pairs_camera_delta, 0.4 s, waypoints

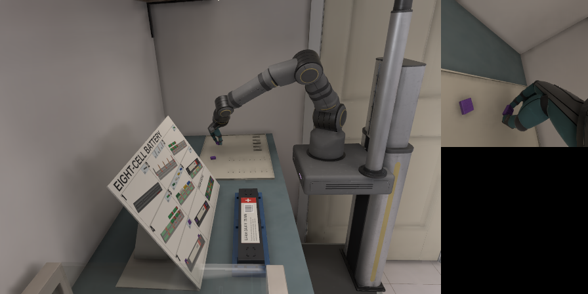R -10 -23 1213, 26 82 52, -58 -30 76, 9, tips 13 24 105, 13 54 106, 5 37 57. Base. Camera 1389, -6 -91 -41

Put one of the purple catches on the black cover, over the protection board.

position x=+7 y=+5 z=-72 rotation rx=-0.6 ry=-9.6 rz=-4.1 grip=-9 thumb thumb_x=+1 thumb_y=+7 thumb_z=-2 index index_x=+1 index_y=-7 index_z=-2 middle middle_x=+0 middle_y=+0 middle_z=+0 | base forward=+0 left=+0 turn_left=+0.0
